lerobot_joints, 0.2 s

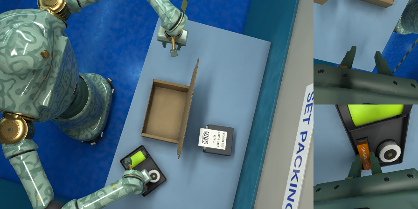R joints 95 57 -89 97 -133 101 -129, 552 -345 43, 9 -8 -99, 68 74 0, 21. L joints 100 39 -68 89 140 -140 13, 563 229 182, 1 0 -100, -100 0 -1, 48. Torso joints 225. Base. Camera 608 -219 1241, -5 18 -98, 98 21 -1
{"right_j1.pos": 95.5, "right_j2.pos": 57.3, "right_j3.pos": -89.1, "right_j4.pos": 96.6, "right_j5.pos": -132.9, "right_j6.pos": 101.2, "right_j7.pos": -128.7, "right_grip.pos": 19, "left_j1.pos": 99.6, "left_j2.pos": 39.0, "left_j3.pos": -68.5, "left_j4.pos": 89.5, "left_j5.pos": 140.4, "left_j6.pos": -139.8, "left_j7.pos": 13.3, "left_grip.pos": 43, "t1.pos": 225.4, "forward.pos": 0.0, "left.pos": 0.0, "turn_left.pos": 0.0}

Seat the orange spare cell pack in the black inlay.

{"right_j1.pos": 94.8, "right_j2.pos": 57.2, "right_j3.pos": -89.0, "right_j4.pos": 96.9, "right_j5.pos": -133.0, "right_j6.pos": 100.5, "right_j7.pos": -127.9, "right_grip.pos": 16, "left_j1.pos": 99.6, "left_j2.pos": 39.0, "left_j3.pos": -68.5, "left_j4.pos": 89.5, "left_j5.pos": 140.4, "left_j6.pos": -139.8, "left_j7.pos": 13.3, "left_grip.pos": 43, "t1.pos": 225.5, "forward.pos": 0.0, "left.pos": 0.0, "turn_left.pos": 0.0}
